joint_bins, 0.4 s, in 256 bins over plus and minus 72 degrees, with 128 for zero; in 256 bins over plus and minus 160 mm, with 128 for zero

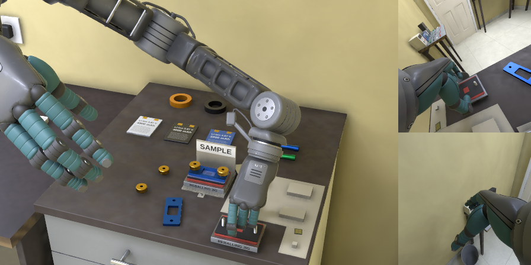R joints 89 41 -74 121 -139 85 -56, 571 -60 1243, 46 52 -72, 81 -58 10, 96, tips 15 -12 123, 21 106 124, 4 106 125, -13 107 122. L joints 24 48 -31 83 87 -72 -60, 501 309 836, -12 -2 -99, -35 94 2, 32, tips 15 -14 108, 15 -80 109, 6 -43 73, -10 -41 64. Torso joints 401. Base. Camera 966 -362 1547, -54 65 -53, 77 64 -1

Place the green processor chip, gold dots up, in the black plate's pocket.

128 128 128 128 128 128 128 255 128 128 128 128 128 128 128 128 128 128 128 128 128 129 128 129 128 127 129 87 128 128 128 128 128 128 128 128 128 128 128 128 128 128 128 128
